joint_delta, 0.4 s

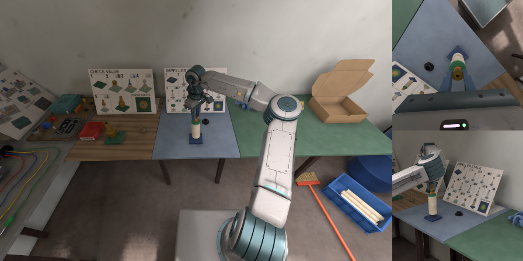R joints 28 71 92 89 109 -92 -170, 592 158 994, 1 0 -100, -78 62 0, 25. Torso joints 515. Camera 3 151 1525, 67 1 -74, 1 -100 0

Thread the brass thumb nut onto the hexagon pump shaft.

R502503496508493509505475
